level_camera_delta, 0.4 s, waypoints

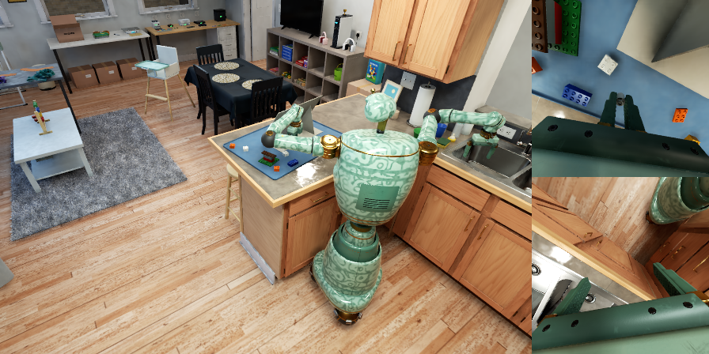R 1149 917 1417, 0 100 0, -99 0 12, 110. L 184 1002 1694, 1 100 1, 57 -1 82, 14. Base. Camera 1098, 0 60 80, 100 0 0

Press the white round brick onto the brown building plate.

R500500500 L366488466500503501486 B500500500
